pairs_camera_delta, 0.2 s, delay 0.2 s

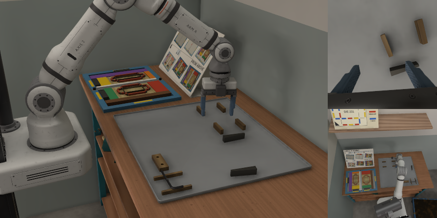R 185 10 1362, -1 90 43, 100 -1 4, 88. Base. Camera 692, -1 -90 -43

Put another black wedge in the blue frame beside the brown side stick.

position x=+56 y=+33 z=-30 rotation rx=+0.1 ry=-9.8 rz=-5.1
